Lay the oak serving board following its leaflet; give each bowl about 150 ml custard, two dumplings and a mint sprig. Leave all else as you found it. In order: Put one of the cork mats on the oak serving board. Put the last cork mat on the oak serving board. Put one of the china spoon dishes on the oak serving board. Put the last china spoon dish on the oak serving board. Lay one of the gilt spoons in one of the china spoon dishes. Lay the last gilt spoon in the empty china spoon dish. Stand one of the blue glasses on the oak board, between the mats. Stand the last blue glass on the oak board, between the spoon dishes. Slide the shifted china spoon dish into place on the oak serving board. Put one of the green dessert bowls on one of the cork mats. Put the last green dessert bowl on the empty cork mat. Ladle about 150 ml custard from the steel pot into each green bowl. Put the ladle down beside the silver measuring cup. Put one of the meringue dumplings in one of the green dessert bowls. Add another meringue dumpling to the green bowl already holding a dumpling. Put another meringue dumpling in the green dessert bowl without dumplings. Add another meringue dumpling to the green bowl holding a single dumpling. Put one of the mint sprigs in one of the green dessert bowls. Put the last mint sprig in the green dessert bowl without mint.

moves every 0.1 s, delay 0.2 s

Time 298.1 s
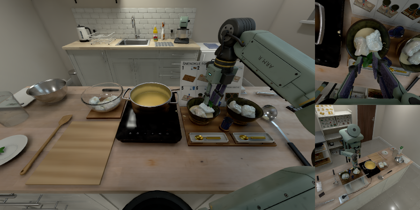C540 R556580350500600500598500519026e580551269 E500540

R507520521
R505520518
R503518512501500500500
R502515506
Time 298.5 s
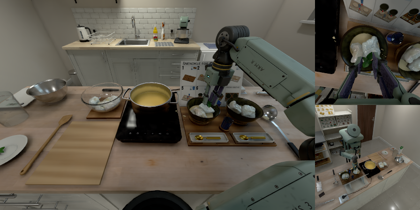C540 R559587357500600499598500519026e580554275 E500540

R501511502
R500507500
R500504500
hold
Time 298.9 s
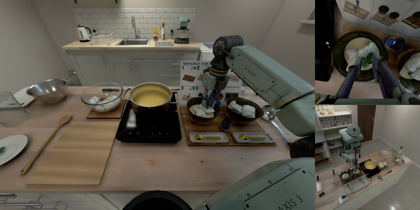C540 R559593360500600500598500519026e580557275 E500540

hold
hold
hold
R500500500500500500512
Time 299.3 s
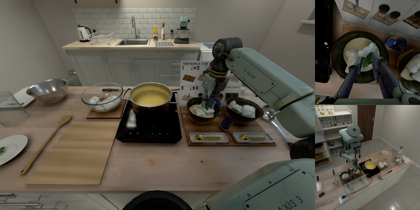C540 R559594360500600500598500519026e581557275 E500540

hold
hold
hold
hold
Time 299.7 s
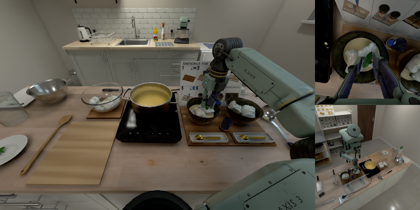C540 R559594360500600500598500519034e581557275 E500540

hold
R500496500
R499488500
R493483496
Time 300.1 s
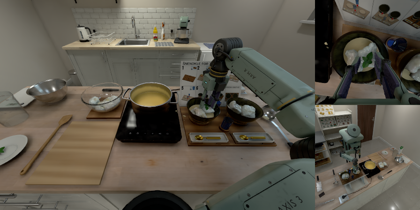C540 R559594360500600500598500519038e580557275 E500540

R484483491
R471487484
R459491478500499500500
R451494474500498500500
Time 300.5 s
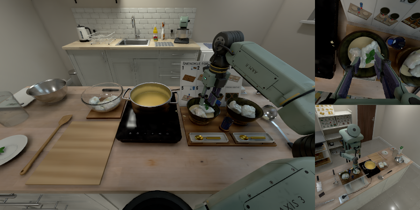C540 R555587357500600500598500519038e579553274 E500540

R448497473499498501500
R447499474499498501500
R445499475499497501500
R445500476
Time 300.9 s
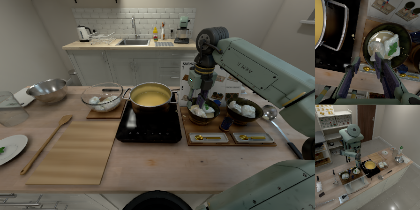C540 R535585347500600500598499521038e578549272 E500540

R446500477500498501500
R444501477500497501500
R444501479499497501500e487495526
R443502480499497501500e485500535
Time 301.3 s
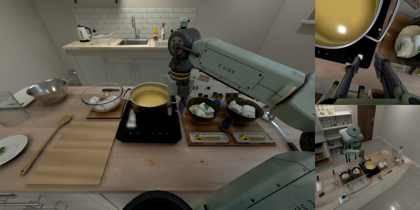C540 R513585337501600501597499525038e574544276 E500540

R443502482e482504541
R443502483500498501500e476502543
R441502483500497501500e470503547
R442503484500497501500e465504548
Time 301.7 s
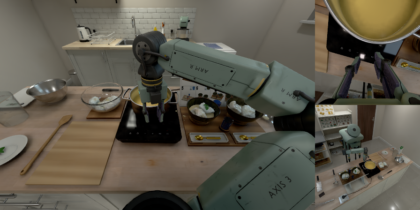C540 R489586329501600500596499528038e566544292 E500540

R442503485500497501500e459507550
R442503487499497501500e454503545
R441503488499497501500e448504543
R441503488500497501500e446499535
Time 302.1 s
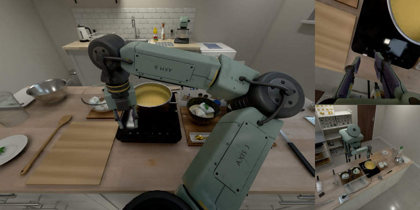C540 R466587323501600500595499532038e550545311 E500540

R441504489500497501500e443502532
R443504490501498501500e442505527
R442504491500497501500e441502521
R441503492500497501500e441499514
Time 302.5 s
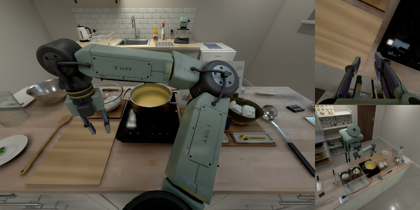C540 R441588318501600500593500536038e526546325 E500540

R442503492500497501500e439508514
R442504493501498501500e439511510
R441504493501498501500e440506503
R441503494501497501500
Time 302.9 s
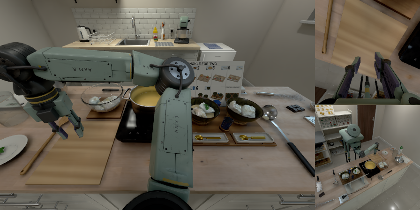C540 R417590314501600499592500540038e501548331 E500540

R442503494500497501500
R441504495500498501500
R441504495500498501500
R440503495501497501500
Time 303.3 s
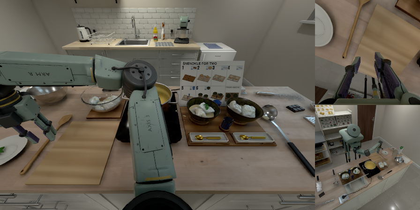C540 R393591312501600499590499543038e476548328 E500540

R440504495
R442504496501498501500
R441505496500498502500
R444505496500498502500
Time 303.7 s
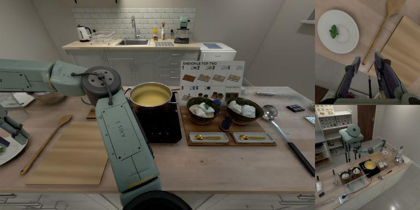C540 R369592309501600500589499545038e453550318 E500540

R450506497501498501500
R462505499
R473505500
R484504502
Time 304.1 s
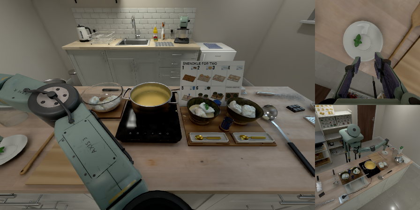C540 R347594307502600499588499548038e432555301 E500540

R491504502
R496502502
R498501502
hold
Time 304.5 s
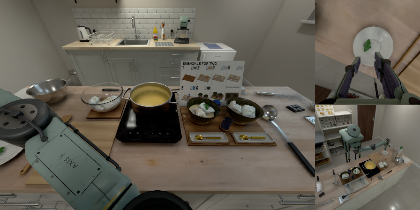C540 R341596306501600500588499548038e427557296 E500540

hold
hold
R500500500
hold
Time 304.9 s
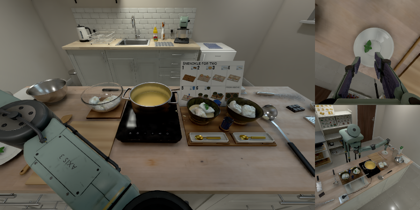C540 R340596307500600500588500548038e427557296 E500540

hold
hold
hold
hold
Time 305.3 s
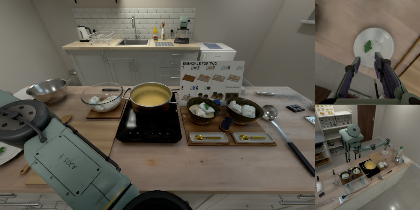C540 R340596307500600500588500548038e427557296 E500540

R498512505
R496524509
R495533512
R495533511
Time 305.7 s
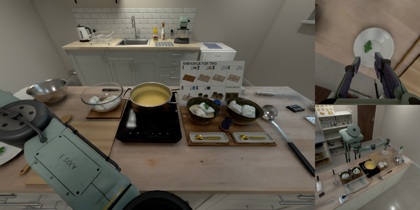C540 R340599308500600500588500548038e427559297 E500540

R497526507
R499518503
R500511501
R500506500
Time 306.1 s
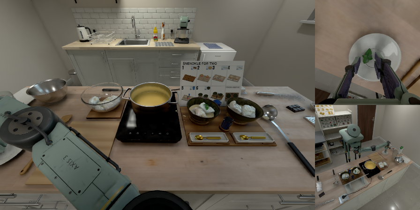C540 R338611312501600500588500548038e426565298 E500540

hold
R500504500500500500500
hold
hold
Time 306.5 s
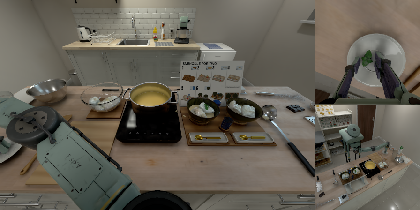C540 R338613312500600500588500548038e427565300 E500540

hold
hold
hold
hold
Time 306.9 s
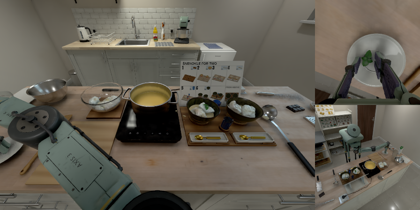C540 R338612312499600500588501548038e427565300 E500540

R499504500500500499490
R499504500500500499490
R500504500500500500490
R501504501
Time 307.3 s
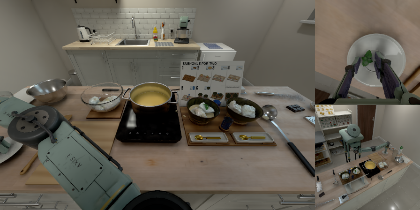C540 R338613312500600500588500548035e426565299 E500540

R501504501500500499495
R500504501
hold
hold
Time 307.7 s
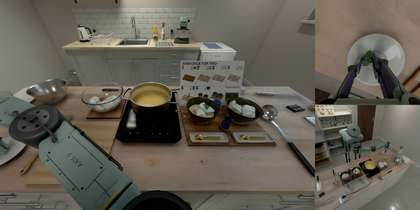C540 R338612312499600500587501549028e427565300 E500540

R500503501
R500497501
R500490501
R500485500
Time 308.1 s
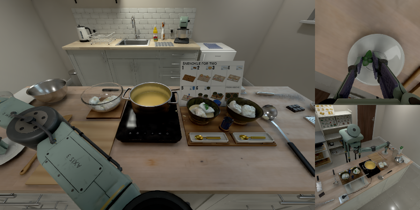C540 R338612312500600500587500548027e426565299 E500540

R500484499
R500490499
R500494500
hold
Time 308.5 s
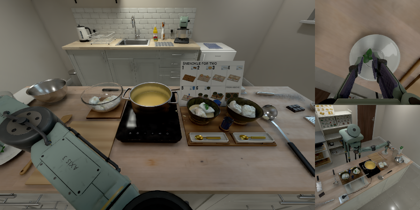C540 R338607312500600500588500548025e425563296 E500540

hold
hold
hold
hold
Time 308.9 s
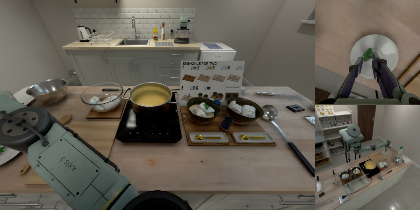C540 R338606312500600500588500548025e425562296 E500540

hold
hold
hold
hold
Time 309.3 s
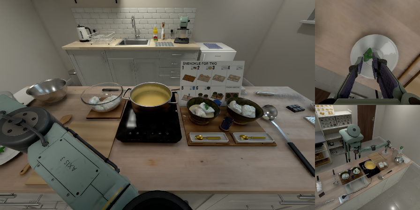C540 R338606312500600500588500548025e425562296 E500540

hold
hold
hold
hold
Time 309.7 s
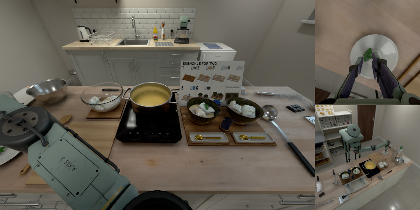C540 R338606312500600500588500548025e425562296 E500540

hold
hold
hold
hold
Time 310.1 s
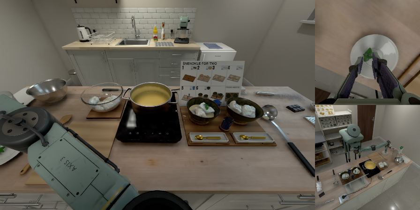C540 R338606312500600500588500548025e425562296 E500540

hold
hold
hold
hold
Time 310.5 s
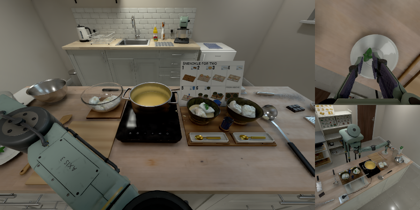C540 R338606312500600500588500548025e425562296 E500540

hold
hold
R500505500500501500509
R500509500
